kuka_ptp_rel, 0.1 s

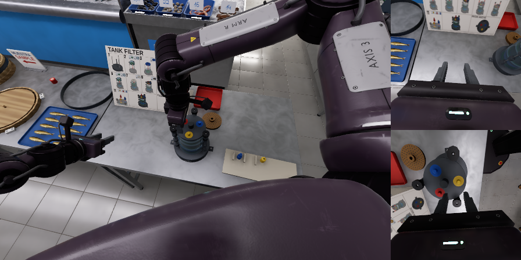R joints 109 22 -115 104 -68 12 108, 446 -66 218, 0 -1 -100, -89 45 0, 37. L joints 93 78 -123 124 -16 -21 -92, 496 217 187, 63 -33 -70, -47 -88 1, 40. Torso joints 877. Base. Head -17 58. Camera 122 -18 713, 50 -15 -85, -29 -96 0

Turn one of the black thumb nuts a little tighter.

R: PTP_REL {A1 1.01, A2 0.66, A3 -1.20, A4 1.08, A5 1.02, A6 0.45, A7 -7.96}
